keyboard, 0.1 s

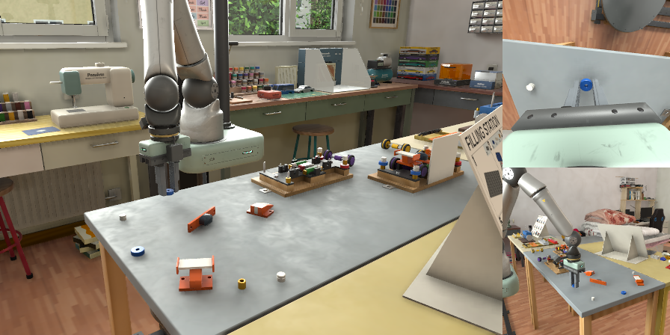R -196 337 875, 0 100 0, 68 0 73, 23. Camera 373, 0 31 95, 100 0 0

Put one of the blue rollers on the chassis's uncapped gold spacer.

> d23 r4 w4 x22
